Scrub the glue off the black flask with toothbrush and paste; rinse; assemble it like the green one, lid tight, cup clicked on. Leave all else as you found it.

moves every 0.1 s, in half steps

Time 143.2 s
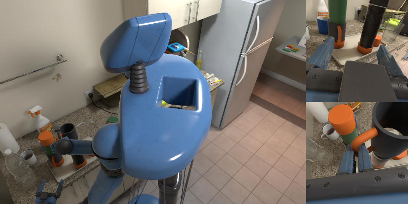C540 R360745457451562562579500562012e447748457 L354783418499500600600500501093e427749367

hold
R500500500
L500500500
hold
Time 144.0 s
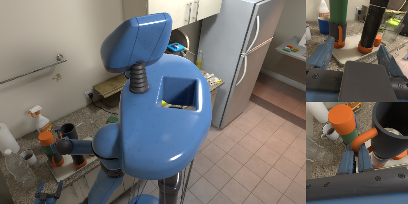C540 R360745457451562562579500562012e447748457 L354782417499500600600500501093e427749367

hold
R500500500
R500504500
R502508499
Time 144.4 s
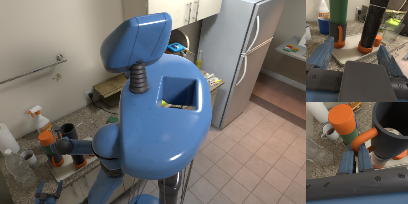C540 R359745457451562562579500562012e447748457 L354782418499500600600500501093e427749367

R502510499
R500510500
R500510500
R500510500
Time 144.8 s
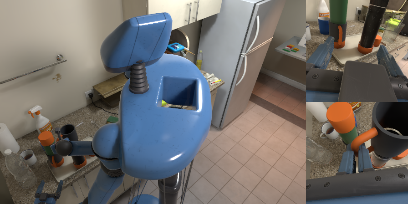C540 R359748457451562562579500562012e448749458 L354782418499500600600500501093e427749367

R502512499
R502510499
hold
R500500500
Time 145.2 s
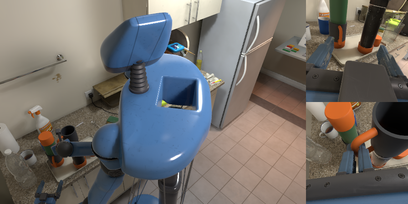C540 R360750457451562562579500562012e449749458 L354782418499500600600500501093e427749367

hold
hold
R500506500
R500514500
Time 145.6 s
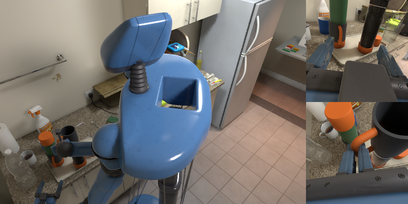C540 R359751457451562562579500562012e449749458 L354782418499500600600500501093e427749367

R503524501
R502532499
R500538500
R500544500
